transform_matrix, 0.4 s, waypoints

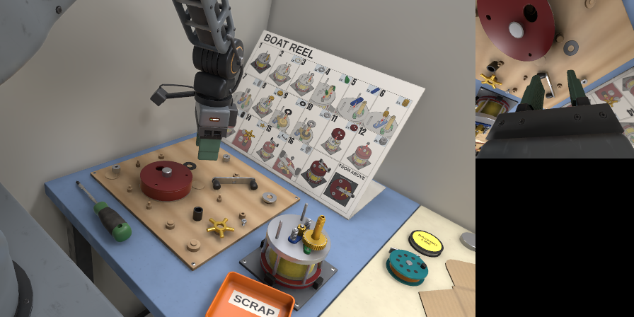R 546 148 74, 0 0 -100, 64 77 0, 42. Base. Camera 58 -277 455, 70 49 -52, 64 -75 15
matrix: -0.767 0.642 -0.001 0.546 0.642 0.767 -0.002 0.148 0.000 -0.002 -1.000 0.074; gripper: 0.042
base: 0.000 0.000 0.000

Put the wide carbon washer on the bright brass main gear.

matrix: -0.827 0.562 -0.001 0.556 0.562 0.827 0.005 0.190 0.004 0.004 -1.000 0.043
